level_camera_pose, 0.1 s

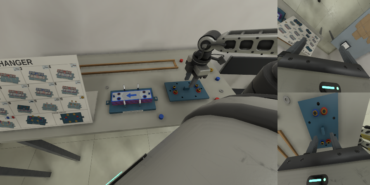R 254 420 397, 0 100 0, 15 0 -99, 40. L -516 -23 8, 0 100 0, -81 0 -59, 110. Base. Head -36 52. Camera 1329, 0 79 61, 100 0 0
R563605349500600500515500401040 L371494252500600500419500441110 B500500500 E500500

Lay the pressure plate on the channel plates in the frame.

R565606349500600500510500400040
